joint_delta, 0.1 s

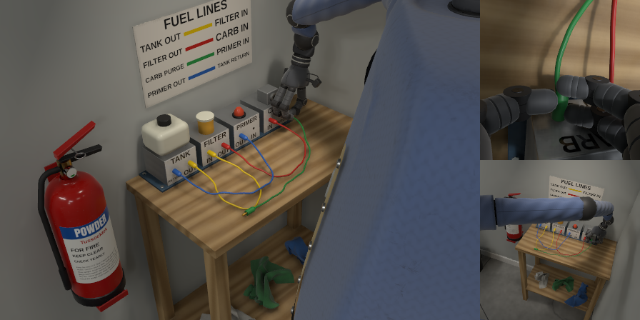R joints 74 79 -111 49 -56 37 -2, 523 -992 46, 13 26 -96, 32 90 29, 2, tips 0 -14 157, 15 6 162, -15 15 161. Torso joints 888. Base. Camera 63 424 919, 34 -75 -57, -92 -39 -4

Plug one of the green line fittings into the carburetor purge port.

R499482495470495514491498t500516490i500485490m500483491 B500500500
